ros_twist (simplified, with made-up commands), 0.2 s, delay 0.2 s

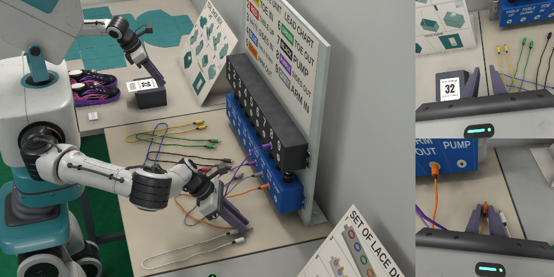R 558 -287 867, 61 -22 -77, -34 -94 0, 20. L 464 361 1021, 50 -1 -86, -2 -100 0, 27. Base. Camera 144 -1413 2047, 22 78 -58, 96 -28 -2

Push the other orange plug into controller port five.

right_twist: {linear: {x: -0.003, y: -0.003, z: -0.003}, angular: {x: 0.00, y: 0.00, z: 0.00}}
right_gripper: {position: 0.020}
left_twist: {linear: {x: 0.000, y: 0.000, z: 0.000}, angular: {x: 0.00, y: 0.00, z: 0.00}}
left_gripper: {position: 0.027}
cmd_vel: {linear: {x: 0.000, y: 0.000}, angular: {z: 0.00}}
